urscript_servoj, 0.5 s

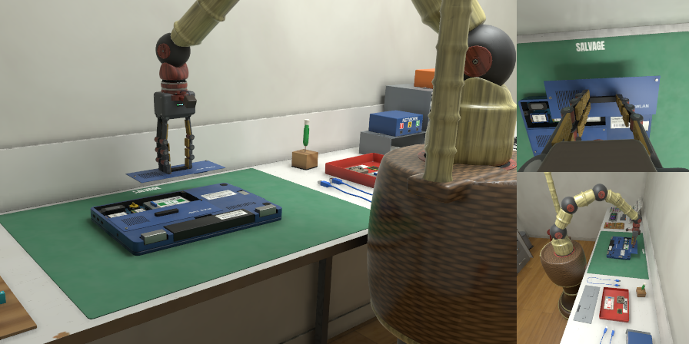R joints -25 35 30 68 -1 47 27, 651 288 100, 0 -1 -100, -3 -100 1, 54. Torso joints 260. Base. Camera -498 965 448, 74 -61 -27, -63 -78 2
servoj([-0.4388, 0.6042, 0.5248, 1.1867, -0.0167, 0.8258, 0.4790])
rq_move(150)
set_torso([0.260])
set_base([0.000, 0.000, 0.0000])

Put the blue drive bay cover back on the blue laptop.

servoj([-0.6133, 0.6411, 0.5244, 1.1640, -0.0069, 0.8147, 0.6321])
rq_move(178)
set_base([0.000, 0.000, -0.0001])
